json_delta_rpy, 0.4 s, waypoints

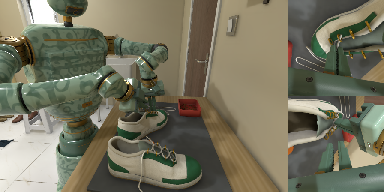R 527 34 155, 0 79 -61, -34 57 74, 10. L 502 123 98, 1 19 -98, -75 -65 -14, 2. Base. Camera 871 -385 406, -59 72 -37, 77 64 0

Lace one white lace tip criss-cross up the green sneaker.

{"right": {"position": {"x": 12.7, "y": 16.7, "z": -11.1}, "rotation": {"roll": -1.2, "pitch": 2.8, "yaw": 0.9}}, "left": {"position": {"x": 0.0, "y": -3.6, "z": -6.1}, "rotation": {"roll": -15.7, "pitch": -0.9, "yaw": 8.3}, "grip": 0.00}}
